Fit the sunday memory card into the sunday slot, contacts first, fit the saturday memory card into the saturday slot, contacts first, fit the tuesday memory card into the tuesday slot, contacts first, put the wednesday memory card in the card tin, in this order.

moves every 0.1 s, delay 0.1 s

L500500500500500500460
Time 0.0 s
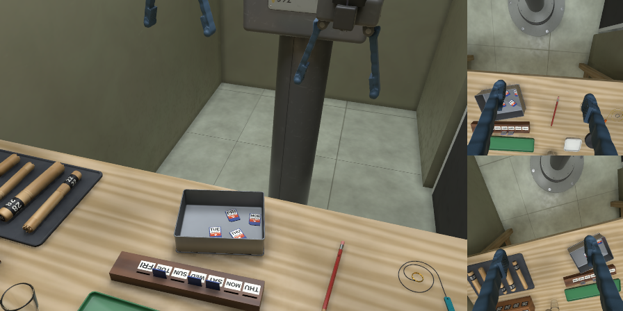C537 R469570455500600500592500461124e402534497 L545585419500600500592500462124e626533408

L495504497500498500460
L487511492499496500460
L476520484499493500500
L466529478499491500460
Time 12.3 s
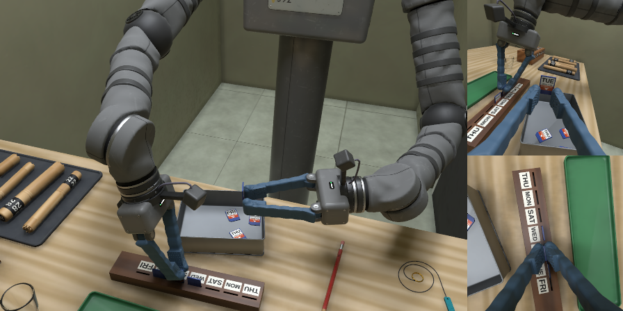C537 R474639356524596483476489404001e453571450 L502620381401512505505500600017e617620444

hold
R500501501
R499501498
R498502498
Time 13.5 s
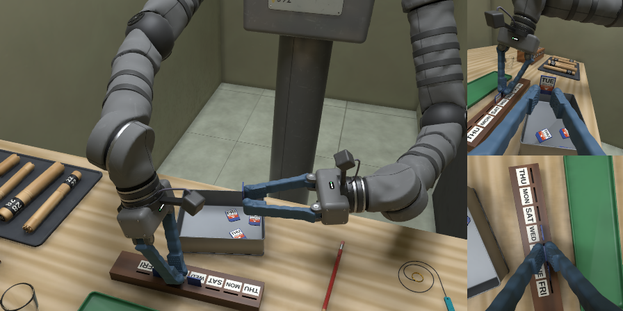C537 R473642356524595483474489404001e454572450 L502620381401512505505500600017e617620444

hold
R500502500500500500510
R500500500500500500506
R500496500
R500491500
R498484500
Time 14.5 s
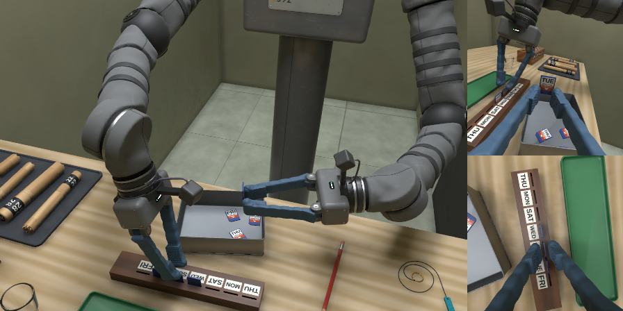C537 R471636356524596483474489404012e451570451 L502620381401512505505500600017e617620444

R482499504501501501500
R489501503
hold
hold
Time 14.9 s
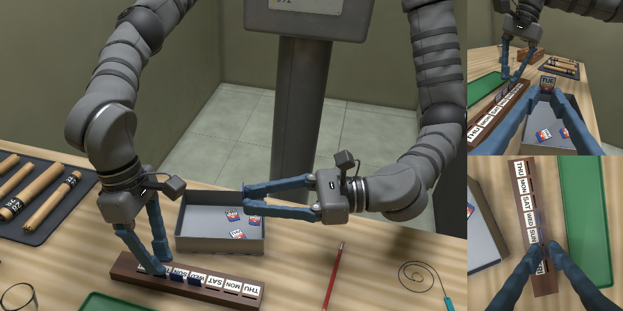C537 R466635357523596483473490404012e449570452 L502620381401512505505500600017e617620444

hold
R499504500
R499509500
R500514500501500500500
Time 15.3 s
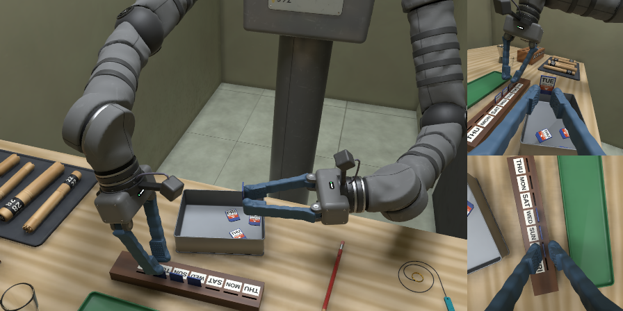C537 R466636357523596483473490404012e449570452 L502620381401512505505500600017e617620444

R500516500
R500514500
R500511500
hold
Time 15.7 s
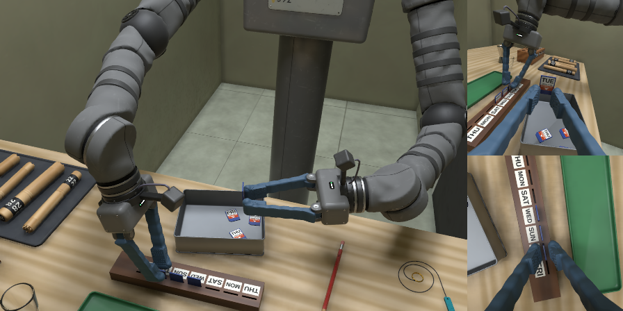C537 R466641357523596484473491404012e451571451 L502620381401512505505500600017e617620444

hold
hold
R500500500500500501488
hold
hold
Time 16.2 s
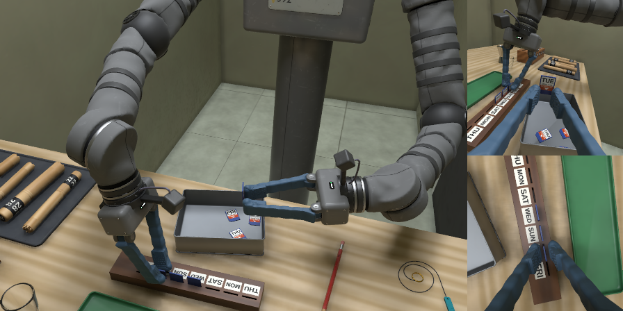C537 R466642357522596484473490404012e452572451 L502620381401512505505500600017e617620444

hold
hold
R500498500
R500494501
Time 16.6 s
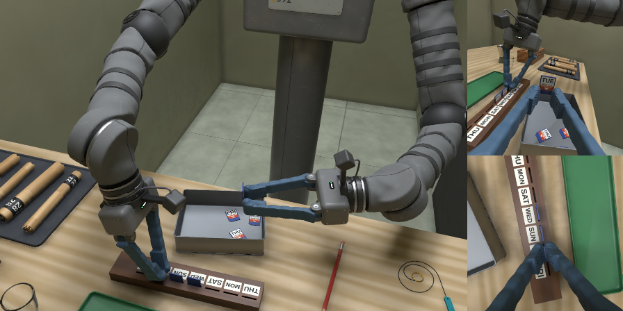C537 R466642357522596484473490404001e452572451 L502620381401512505505500600017e617620444

R500488501500499500500
R500483501
R501478500
R503476500
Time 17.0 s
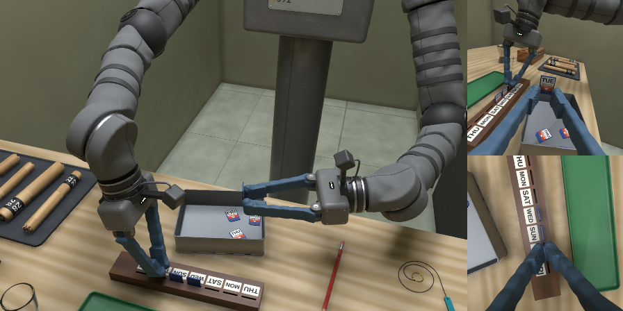C537 R466638358522596484474490404001e449570451 L502620381401512505505500600017e617620444

R510478498500499499500
R519482496499499499500
R530489493498499499500
R538495491498500500500
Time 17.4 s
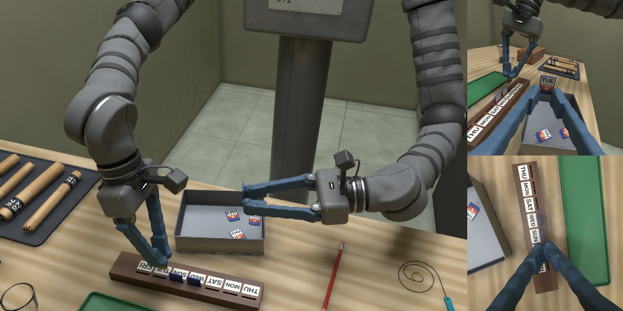C537 R468632357523596484474490404001e449568451 L502620381401512505505500600017e617620444

R543499489497500500500
R545501489497499500500
R538505491497499500500
R530510493e518510496
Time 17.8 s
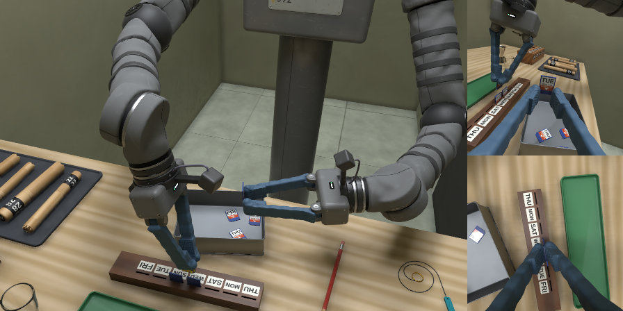C537 R481630354523596482475487404001e454568449 L502620381401512505505500600017e617620444

R518516495498500500500
R509519497
R503518499
R500514500
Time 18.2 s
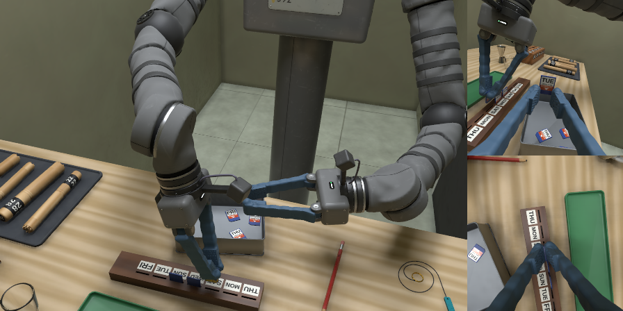C537 R489635352523595479475485404001e460572448 L502620381401512505505500600017e617620444

R500508500
hold
hold
hold
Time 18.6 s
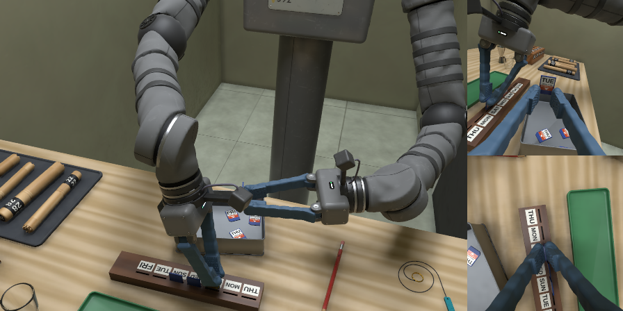C537 R489638352523595479475485404001e461573448 L502620381401512505505500600017e617620444

hold
R500502500
R500503500500500499500
R500503501
R501502502
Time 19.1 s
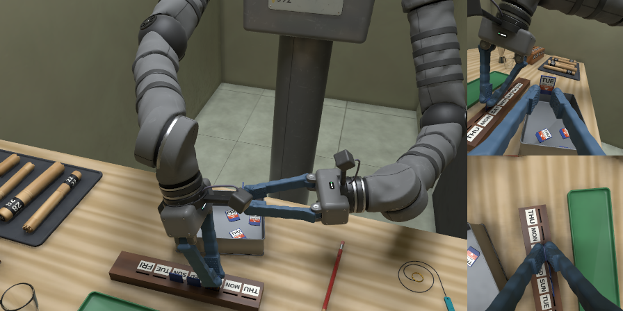C537 R489639352523595479475485404001e461573448 L502620381401512505505500600017e617620444

R500501500
R500501499
R500502500
R500501502
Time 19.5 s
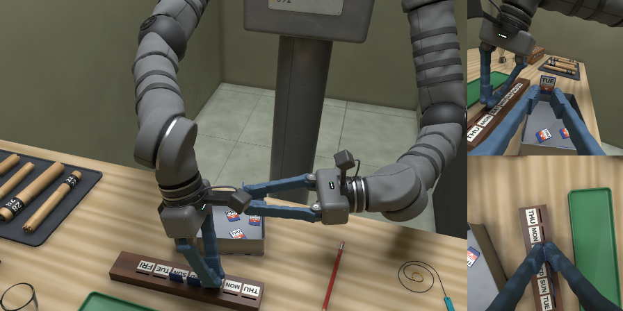C537 R489639352524595479475485404001e461573448 L502620381401512505505500600017e617620444

hold
R500501501
R499501499501500500500
R499502498
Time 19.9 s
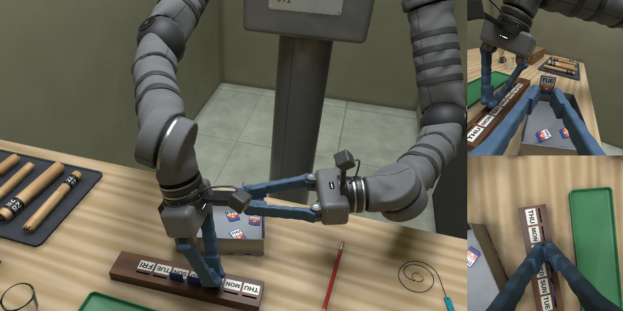C537 R489640352524595479475485404001e460574448 L502620381401512505505500600017e617620444

R498502499
R498503500
R499505500
R499507499500501500500
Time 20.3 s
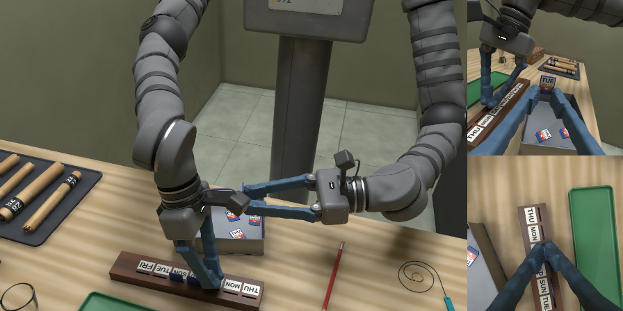C537 R489640352524595480475486404001e461573448 L502620381401512505505500600017e617620444

R499508499500502500500
R500509499500502500500
hold
hold
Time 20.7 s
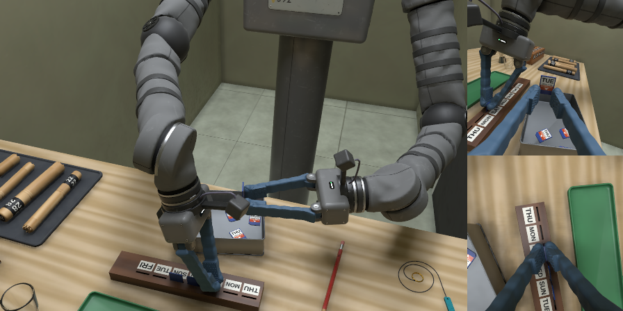C537 R489642352523595479473486405001e462574448 L502620381401512505505500600017e617620444

R500504500
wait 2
R500502500500500500510
R500500500500500500506
R500496500
R500491500500501499500
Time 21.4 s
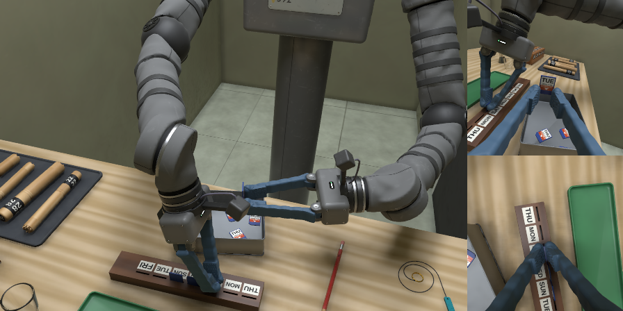C537 R489642352523595479473486405002e462574448 L502620381401512505505500600017e617620444

R500482501500503499500
R501475503501506499500
R502470508502514498500
R503469513503523497500
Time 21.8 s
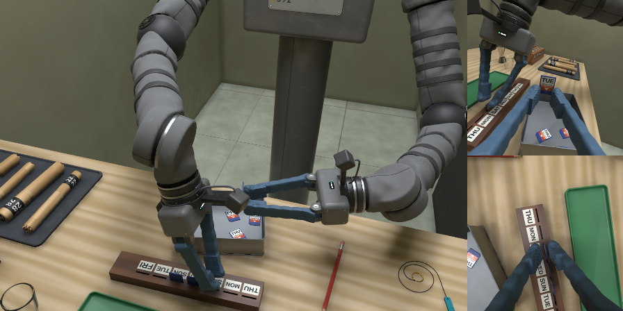C537 R489636352523595479469486406012e458572449 L502620381401512505505500600017e617620444

R504468518504533496500
R506468522504538495500e468496512
R506468524505541495500e471490511
R506468525505542495500e474484508
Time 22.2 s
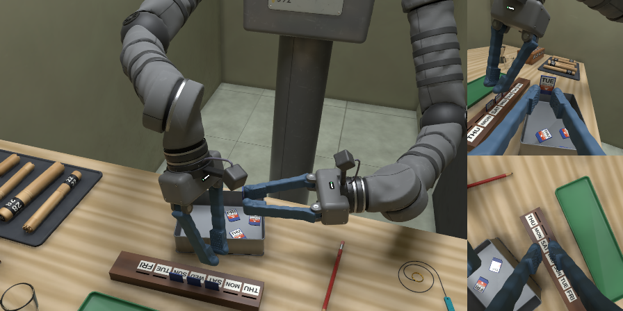C537 R490627357519595475442490419012e450572452 L502620381401512505505500600017e617620444

R506468525505543494500e479480505
R506468525505543494500e482476503
R506468525506542494500e487475501
R507470525506541495500e490472499
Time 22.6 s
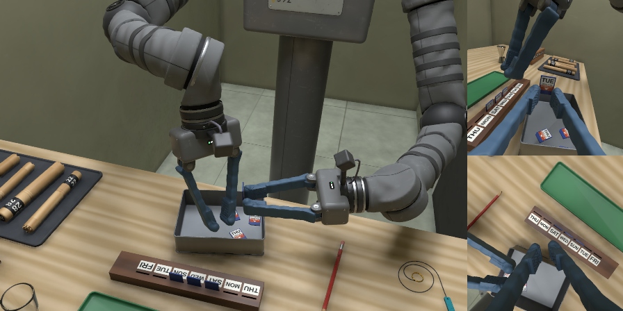C537 R492616365512595472410498456012e442567454 L502620381401512505505500600017e617620444

R509475525505536496500e494478499
R512482524504529497500e497485499
R516493523503518497500e498491500
R519501522502509498500e498493500
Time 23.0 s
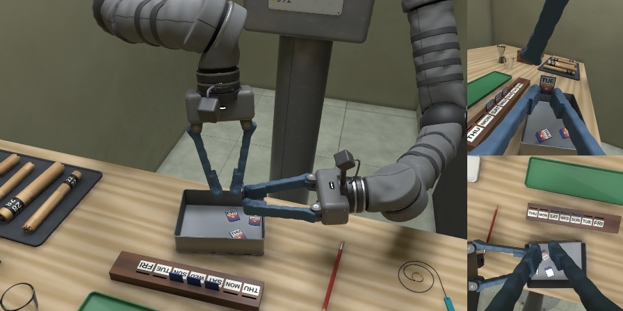C537 R495607373505596473400504497012e439559454 L502620381401512505505500600017e617620444

R517505518e499495500
R513504513
R507503507
R503501503500500500500
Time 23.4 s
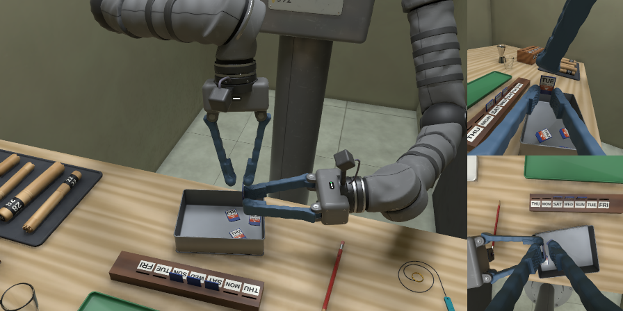C537 R500608380504596474400506505012e438558454 L502620381401512505505500600017e617620444

R501501501
hold
hold
R500504499
R501508499
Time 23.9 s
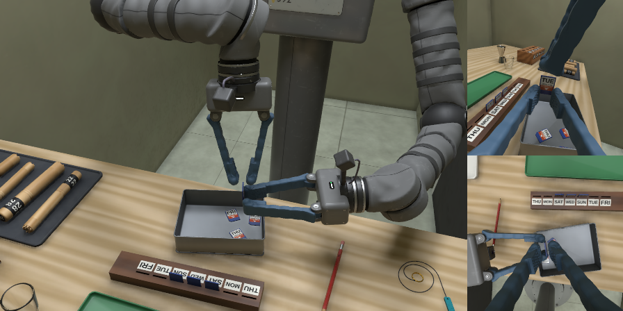C537 R501608381504596474400506505012e438558454 L502620381401512505505500600017e617620444

R501513499
R501515500
R500514500
R500511500
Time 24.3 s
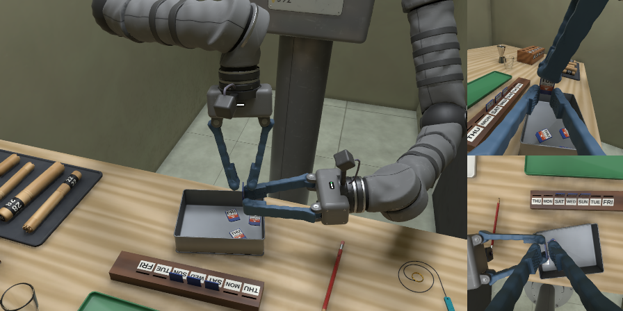C537 R501612380504596474400506505012e439561455 L502620381401512505505500600017e617620444

hold
R500503500500500501500
hold
hold
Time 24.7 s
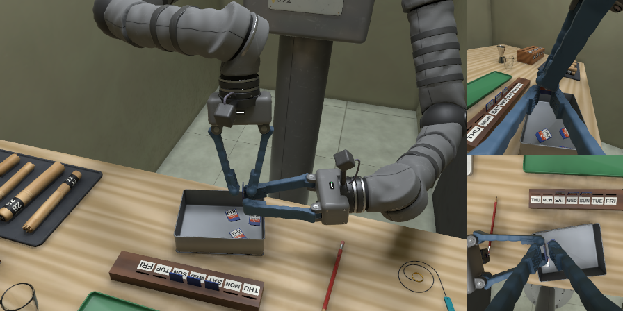C537 R501615380504597474400505505012e439561455 L502620381401512505505500600017e617620444

hold
R500500500500500500488
hold
hold
hold
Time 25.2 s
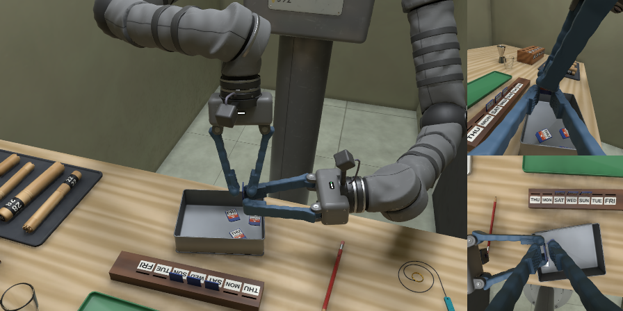C537 R501615380503597474400505505002e439561455 L502620381401512505505500600017e617620444

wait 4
L500500500500500500516
hold
hold
hold
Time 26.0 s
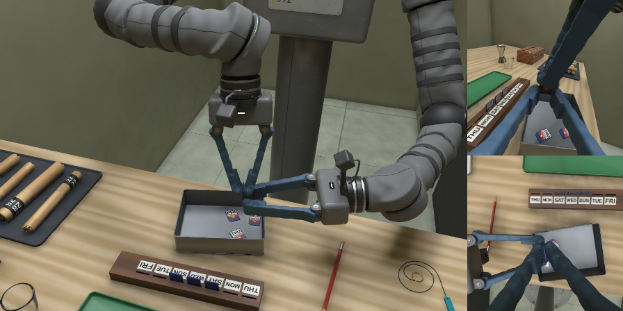C537 R501615380503597474400505505001e439561455 L502620381401512505505500600021e617619444

hold
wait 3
R497500500 L504500500
R492500500 L510499499
R485501499500497500500 L517497497500500500526
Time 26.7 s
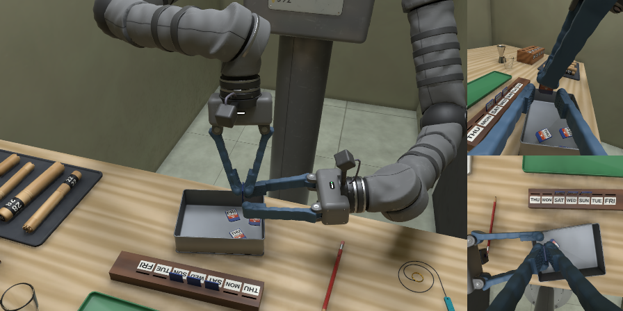C537 R501615380503597474400505505001e439561455 L503620381401512505505500600034e618619444

R478502496500492500500 L521494493
R473506491499483501500 L521491485
R469510485498473502500 L517486473
R468514480497464503500 L512482464
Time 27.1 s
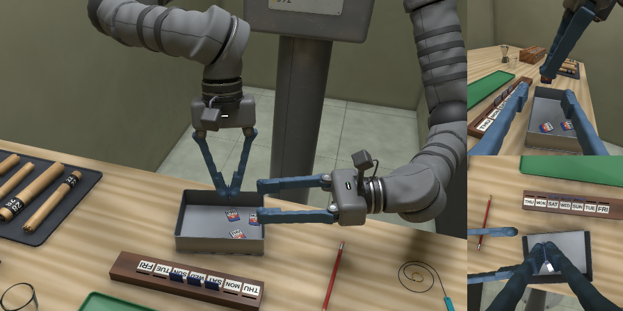C537 R494616379506596474400504493001e435561457 L509618378401512505505500600059e621618444

R468515477497460504500 L507480459
R468515476496458504500 L504481463
R469515476496458504500 L502485472
R468515476496457504500 L501491482
